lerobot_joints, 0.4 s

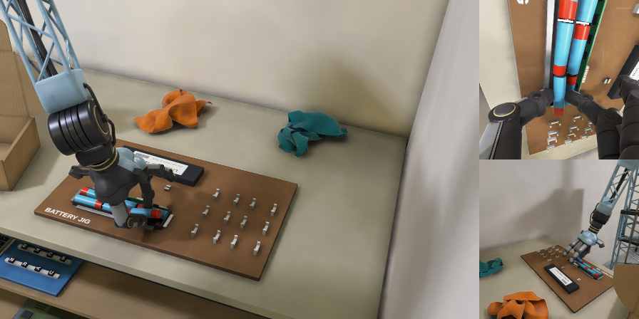R joints -16 95 -22 111 -3 -39 28, 512 -149 50, 30 -25 -92, 95 -5 32, 13, tips 0 -19 176, 30 96 176, 0 18 178, -30 95 176. Torso joints 931. Camera -275 -498 839, 78 14 -61, 21 -98 4
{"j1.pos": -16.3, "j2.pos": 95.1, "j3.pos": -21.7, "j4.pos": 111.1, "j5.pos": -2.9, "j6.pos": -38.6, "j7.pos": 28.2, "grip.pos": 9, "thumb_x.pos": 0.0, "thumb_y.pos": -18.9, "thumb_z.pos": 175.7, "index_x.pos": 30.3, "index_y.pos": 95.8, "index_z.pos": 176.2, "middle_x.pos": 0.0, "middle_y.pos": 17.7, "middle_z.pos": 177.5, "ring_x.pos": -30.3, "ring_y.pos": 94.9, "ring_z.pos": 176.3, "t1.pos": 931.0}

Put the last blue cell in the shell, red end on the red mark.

{"j1.pos": -16.6, "j2.pos": 95.2, "j3.pos": -21.5, "j4.pos": 111.0, "j5.pos": -2.6, "j6.pos": -38.5, "j7.pos": 28.2, "grip.pos": 0, "thumb_x.pos": 0.0, "thumb_y.pos": -16.4, "thumb_z.pos": 175.2, "index_x.pos": 30.3, "index_y.pos": 96.3, "index_z.pos": 175.6, "middle_x.pos": 0.0, "middle_y.pos": 14.2, "middle_z.pos": 176.6, "ring_x.pos": -30.3, "ring_y.pos": 94.8, "ring_z.pos": 176.4, "t1.pos": 930.8}
